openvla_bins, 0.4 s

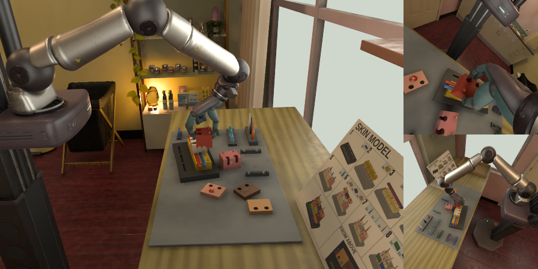R 7 -1 1070, 4 90 44, -100 5 -1, 47, tips 15 16 124, 24 78 125, 7 78 125, -10 43 56, -22 42 51. Base. Camera 615, -4 -90 -43

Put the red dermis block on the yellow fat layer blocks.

125 152 136 127 111 120 87 128 128 128 128 128 128 128 128 128 128 128 128 128 128 128 128 128 128
